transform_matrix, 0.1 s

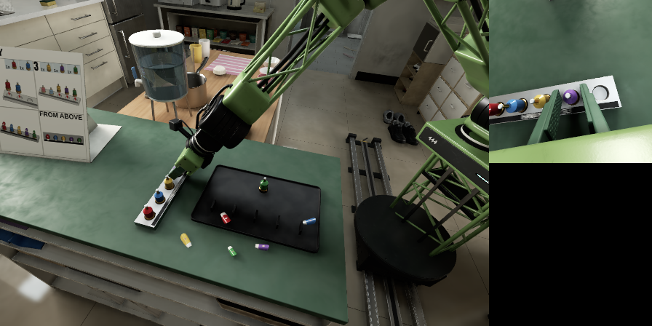R 1101 -52 24, 56 -26 -79, -42 -91 0, 33. Base. Camera 1033 429 497, -19 -70 -69, -97 23 4
matrix: 0.712 -0.421 0.562 1.101 -0.332 -0.907 -0.259 -0.052 0.619 -0.002 -0.786 0.024; gripper: 0.033
base: 0.000 0.000 0.000

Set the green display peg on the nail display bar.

matrix: 0.712 -0.421 0.561 1.101 -0.332 -0.907 -0.259 -0.052 0.618 -0.002 -0.786 0.026
